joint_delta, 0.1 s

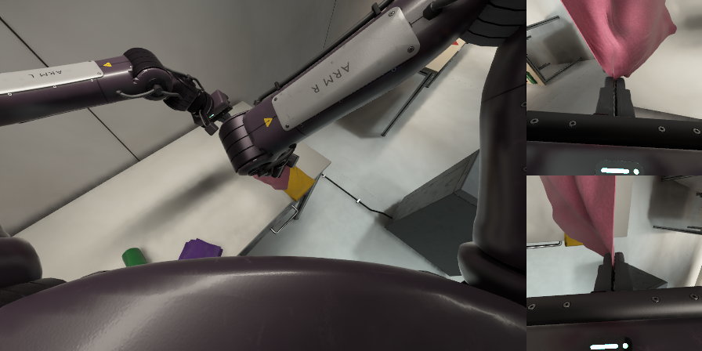R joints 128 -3 -123 117 -76 -3 -35, 459 -71 1214, 54 -33 -77, 64 -43 63, 2. L joints 106 47 -112 100 -41 1 -16, 608 113 1216, 44 -41 -80, -18 83 -53, 2. Torso joints 945. Base. Head 0 58. Camera 126 2 1642, 53 0 -85, 0 -100 0

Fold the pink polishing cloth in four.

R521470490467522580532501 L500484496458497558459501 T499 B500500500 E500500
